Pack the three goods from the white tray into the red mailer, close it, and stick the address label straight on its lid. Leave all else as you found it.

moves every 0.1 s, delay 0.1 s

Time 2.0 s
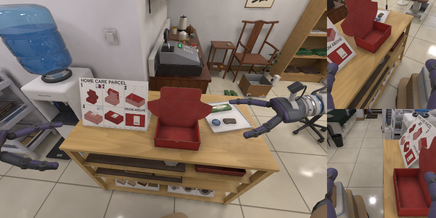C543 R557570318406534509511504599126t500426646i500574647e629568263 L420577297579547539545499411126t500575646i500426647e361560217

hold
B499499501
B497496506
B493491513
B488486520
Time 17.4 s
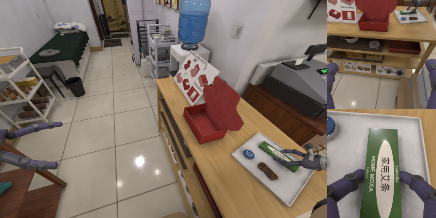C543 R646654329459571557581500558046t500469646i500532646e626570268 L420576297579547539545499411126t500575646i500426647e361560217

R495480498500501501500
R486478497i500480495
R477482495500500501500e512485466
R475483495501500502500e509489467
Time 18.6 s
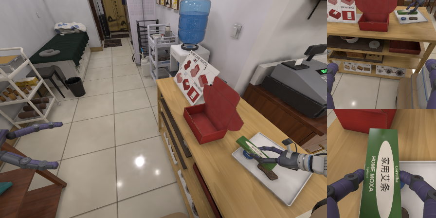C543 R603636324455565561584508554046t500469646i500532646e629569231 L420577297579547539545499411126t500575646i500426647e361560218

R443487510501503504500e490518501
R446488516501503502500
R450488524500504501500
R455489532500505500500
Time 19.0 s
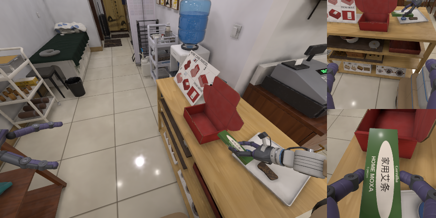C543 R579631330455563563586511550046t500469646i500532646e624577231 L420576297579547539545499411126t500575646i500426647e361560218

R461490540500505498500
R469492546499505496500
R476494550498506495500
R481496554498506495500
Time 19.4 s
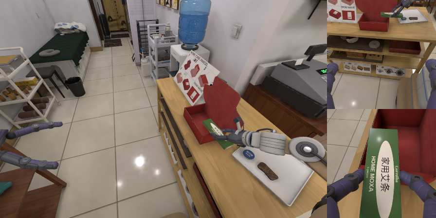C543 R563628348463566566590508542046t500469646i500532646e620585251 L420576297579547539545499411126t500575646i500426647e361560218

R486498554499505495500
R490500554499505495500
R493502550499505495500
R495505541499504496500
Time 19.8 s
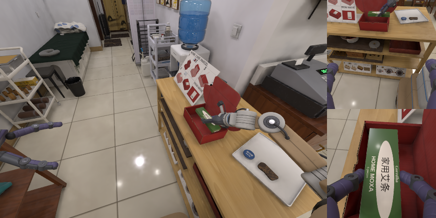C543 R558628372473569567594503535046t500469646i500532646e608589274 L420576297579547539545499411126t500575646i500426647e361560217

R498507526499503498500
R500504512
hold
hold
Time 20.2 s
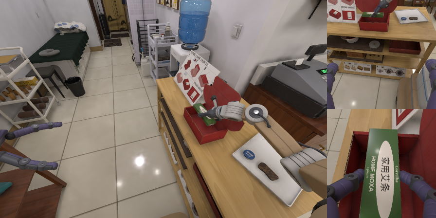C543 R556630382478571567595500531046t500469646i500532646e599589284 L420576296579547539545499411126t500575646i500426647e362560217

hold
hold
hold
R502500499
hold
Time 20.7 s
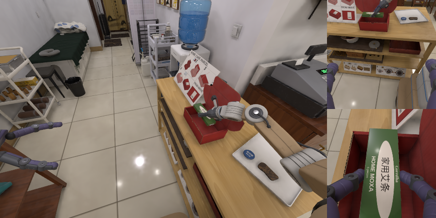C543 R557631382478571567595500531046t500469646i500532646e599589284 L420576296579547539545499411126t500575646i500426647e361560217

hold
hold
R501513500
R501529500
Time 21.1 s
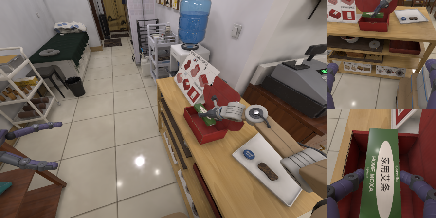C543 R557631382478571567595500531046t500469646i500532646e599589284 L420576297579547539545499411126t500575646i500426647e361560217

R501539499
R501541498e491508497
R500537498e490506499
R501528498e490505501
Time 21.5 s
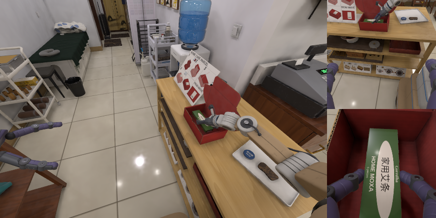C543 R557648382478571567595500531046t500469646i500532646e596592282 L420576297579547539545499411126t500575646i500426647e361560217

R500516498e493503501
hold
hold
R501498499
